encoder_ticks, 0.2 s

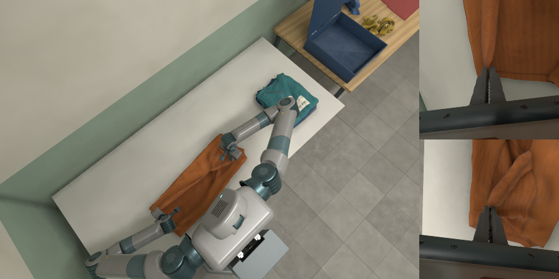R joints 58 65 -94 138 63 -82 -21, 307 -308 885, -15 -2 -99, 98 12 -15, 3. L joints 51 47 -112 141 6 -94 21, 376 220 840, 48 6 -87, -87 -11 -49, 4. Torso joints 825. Base. Camera 64 82 2425, 26 -23 -94, -67 -74 -1
2703,2790,973,3621,2768,1119,1809,3,2628,2581,775,3652,2119,981,2288,4,825,0,0,2048

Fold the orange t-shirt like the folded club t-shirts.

2672,2787,960,3607,2729,1140,1810,0,2615,2577,769,3640,2099,983,2291,6,825,0,0,2048
